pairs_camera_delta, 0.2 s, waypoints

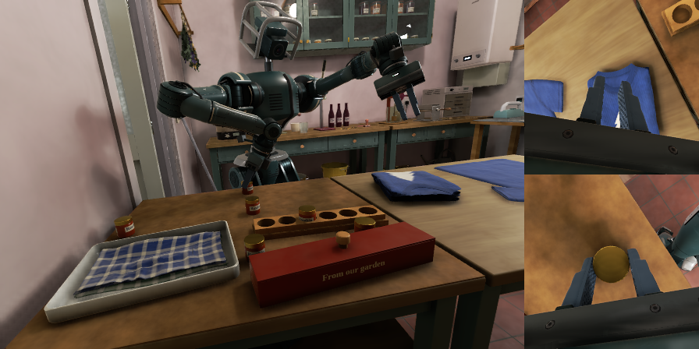R -54 29 854, -39 86 34, 21 -27 94, 39. L 392 -163 636, 20 96 -21, -76 28 59, 18. Base. Camera 1105, -8 -96 -26

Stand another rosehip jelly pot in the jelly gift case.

R: position x=+0 y=-1 z=-1 grip=-10 | base forward=+0 left=+0 turn_left=+0.0
